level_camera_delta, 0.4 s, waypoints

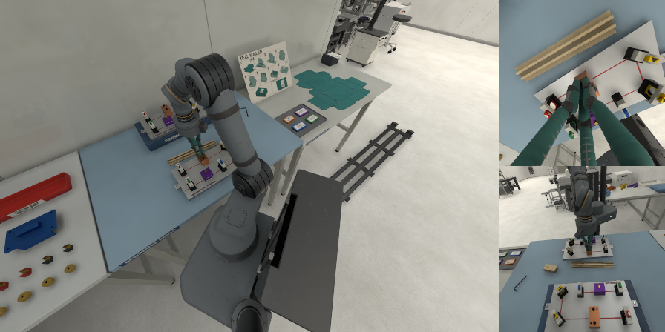R -239 598 514, 0 100 0, 67 0 74, 7. Base. Camera 668, 0 81 58, 100 0 0

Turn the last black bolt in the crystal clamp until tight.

R499500501501451500510
